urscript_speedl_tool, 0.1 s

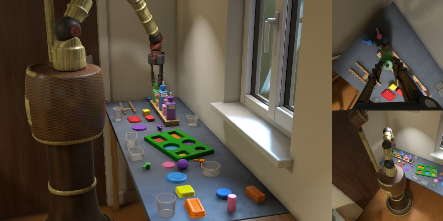R -61 702 2641, 1 100 1, 91 0 -42, 31. Camera 1633, 0 32 95, 100 0 0

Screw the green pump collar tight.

speedl(in_tool([0.000, 0.000, 0.000, 0.00, 0.00, 0.00]), a=5)
rq_move(165)
